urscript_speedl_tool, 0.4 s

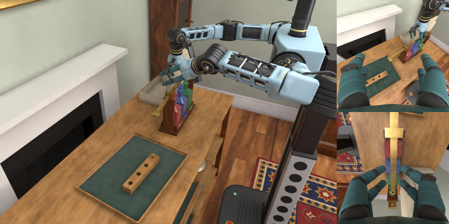R 55 623 1199, 3 100 7, -93 0 37, 30, tips 19 -23 131, 19 23 131, -19 23 131, -19 -23 131. L 51 434 853, -40 59 70, 86 -2 51, 112, tips 19 66 131, 19 -66 131, -19 -66 131, -19 66 131. Base. Camera 937, 1 58 82, 100 -2 0

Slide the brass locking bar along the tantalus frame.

speedl(in_tool([-0.002, 0.001, 0.001, 0.00, 0.00, 0.00]), a=5) # right
rq_move(186) # right
set_thumb([0.000, 0.000, 0.000]) # right
set_index([0.000, 0.000, 0.000]) # right
set_middle([0.000, 0.000, 0.000]) # right
set_ring([0.000, 0.000, 0.000]) # right
speedl(in_tool([0.001, 0.001, 0.001, 0.00, 0.00, 0.00]), a=5) # left
rq_move(0) # left
set_thumb([0.000, 0.000, 0.000]) # left
set_index([0.000, 0.000, 0.000]) # left
set_middle([0.000, 0.000, 0.000]) # left
set_ring([0.000, 0.000, 0.000]) # left
set_base([-0.001, -0.082, 0.016])
